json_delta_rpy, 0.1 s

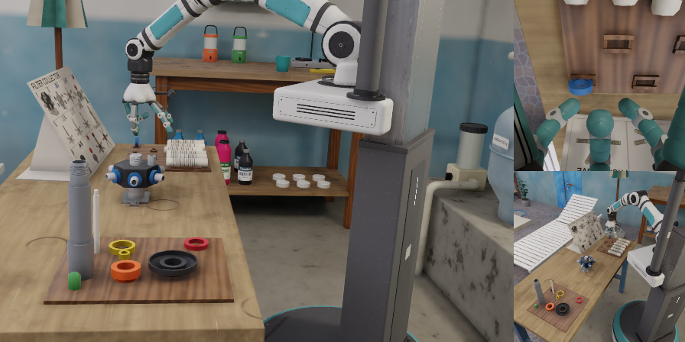R 726 24 65, 0 0 -100, 30 96 0, 98, tips 0 -119 127, 110 -36 130, 18 25 147, 13 -17 93, -29 -10 147. Base. Camera -483 1528 482, 44 -85 -27, -88 -47 6

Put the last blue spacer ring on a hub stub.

{"arm": {"position": {"x": 3.6, "y": -5.7, "z": -1.8}, "rotation": {"roll": 0.1, "pitch": -0.1, "yaw": -0.3}}}
